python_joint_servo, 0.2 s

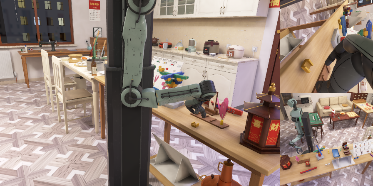R joints -70 -11 114 51 -99 -133, 29 361 96, -20 58 -79, -94 -34 -1, 29, tips 20 23 148, 20 90 150, 8 53 89, -14 48 79. Torso joints 721. Base. Camera 956 -271 556, -91 28 -31, 29 96 2
arm.servo_j([-1.215, -0.184, 1.987, 0.896, -1.728, -2.313])
arm.gripper.move(0.029)
arm.move_thumb(0.020, 0.023, 0.148)
arm.move_index(0.020, 0.090, 0.150)
arm.move_middle(0.008, 0.053, 0.089)
arm.move_ring(-0.014, 0.048, 0.079)
torso.move(0.721)
base.move(0.000, 0.000, 0.000)

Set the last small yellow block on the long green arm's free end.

arm.servo_j([-1.281, -0.157, 1.909, 0.901, -1.706, -2.365])
arm.gripper.move(0.028)
arm.move_index(0.020, 0.089, 0.150)
arm.move_middle(0.008, 0.052, 0.089)
arm.move_ring(-0.013, 0.048, 0.080)
